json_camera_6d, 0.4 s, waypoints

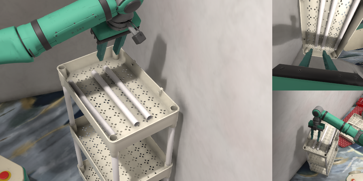R -85 -116 1085, -22 42 88, -84 38 -38, 45. Camera 1368, 0 -71 -70
{"arm": {"position": [-0.085, -0.116, 1.085], "rotation": [0.494, 0.827, -0.268, -0.842, 0.379, -0.384], "gripper": 0.045}}

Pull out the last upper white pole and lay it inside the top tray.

{"arm": {"position": [-0.100, -0.142, 1.036], "rotation": [0.493, 0.829, -0.262, -0.840, 0.377, -0.390], "gripper": 0.045}}
